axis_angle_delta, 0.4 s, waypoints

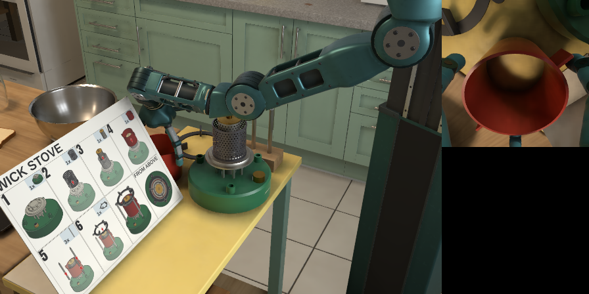R 315 -519 77, 0 0 -100, 79 62 0, 138, tips 0 -77 153, 67 38 153, -67 39 152. Base. Camera 903 501 817, -52 -67 -53, -78 62 -1

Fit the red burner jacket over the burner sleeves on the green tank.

position: 0.0 0.0 -0.1; rotation: 0.05 -0.18 0.98 0.7; gripper: 11.1; thumb: 0.0 1.3 0.0; index: -1.2 -0.7 0.0; middle: 1.4 -0.8 0.0
base: 0.0 0.0 0.0
